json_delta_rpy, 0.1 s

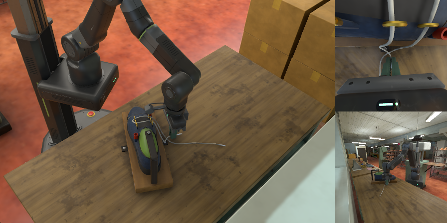R 549 -299 20, 0 -2 -100, -54 84 -2, 3. Camera 699 -1028 946, -16 66 -74, 96 27 3

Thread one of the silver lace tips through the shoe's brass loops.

{"arm": {"position": {"x": -0.5, "y": -0.5, "z": 8.2}, "rotation": {"roll": -1.8, "pitch": 0.3, "yaw": 8.6}, "grip": 0.00}}
